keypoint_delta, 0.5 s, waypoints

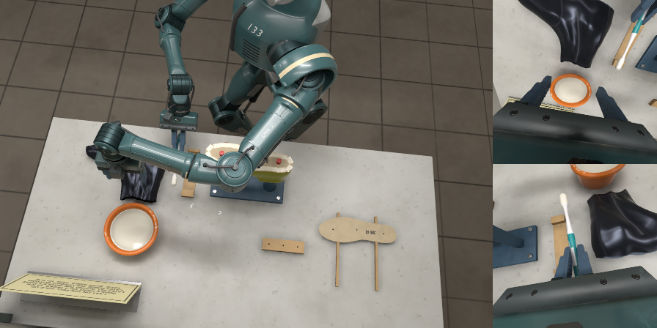R -166 1272 547, -6 73 -68, -100 -1 8, 11. L -289 1154 412, -2 100 -9, 100 1 -9, 85. Base. Camera 1346, 4 93 37, 100 -4 0

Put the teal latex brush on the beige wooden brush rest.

R553520471456515521480509521 L500501500 B500500500
